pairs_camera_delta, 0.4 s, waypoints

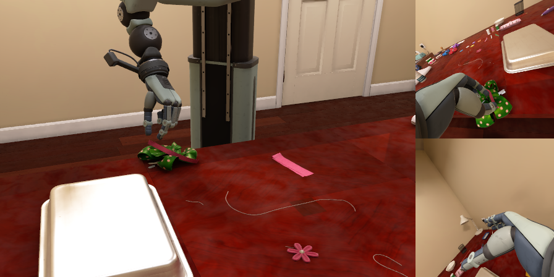R -280 -361 752, 56 39 -73, -82 15 -55, 81, tips 13 -10 103, 18 89 104, 3 90 105, -11 90 102. L -107 -13 882, -23 97 11, -77 -26 59, 10, tips 13 -23 104, 13 -55 105, 6 -37 62, -8 -34 55. Camera 395, 0 -92 -40

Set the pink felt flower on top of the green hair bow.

R: position x=+0 y=+0 z=+0 rotation rx=+0.0 ry=+0.0 rz=+0.1 | L: position x=+8 y=-26 z=-22 grip=-1 thumb thumb_x=+0 thumb_y=+0 thumb_z=+0 index index_x=+0 index_y=+0 index_z=+0 middle middle_x=+0 middle_y=+1 middle_z=+1 ring ring_x=+0 ring_y=+0 ring_z=+0
